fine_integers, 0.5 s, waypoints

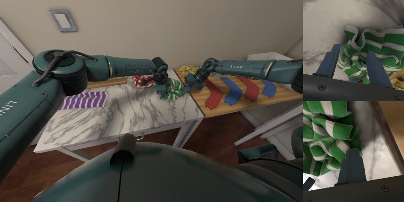R 519 -308 866, 12 41 -90, -28 -86 -43, 0. L 519 -172 895, 23 -25 -94, 91 -28 30, 45. Base. Head -11 49. Camera 106 -16 1310, 65 -13 -75, -20 -98 0
51898,-30778,86577,-26658,4201,-813,0,51882,-17195,89506,22691,16246,614,4500,0,0,0,-2004,8505

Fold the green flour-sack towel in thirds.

52043,-30327,85454,-26660,4163,-835,272,52262,-17595,88089,22689,16229,620,4500,1,-8,-1,-1998,8506
